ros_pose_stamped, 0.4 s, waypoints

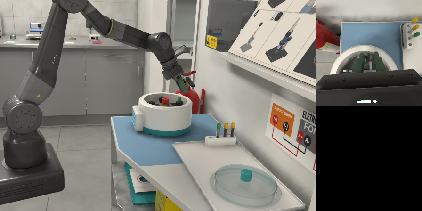R 684 -60 175, 50 -10 -86, -18 -98 1, 24. Base. Camera -16 -1128 532, 45 83 -32, 88 -46 5
pose: {position: {x: 0.6838, y: -0.0602, z: 0.1747}, orientation: {x: 0.960, y: -0.088, z: 0.263, w: 0.029}}
gripper: {position: 0.0241}
base: {forward: 0.0000, left: 0.0000, turn_left: 0.000}

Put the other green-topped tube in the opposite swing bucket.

pose: {position: {x: 0.7037, y: -0.1569, z: 0.1831}, orientation: {x: 0.945, y: -0.154, z: 0.283, w: 0.053}}
gripper: {position: 0.0316}
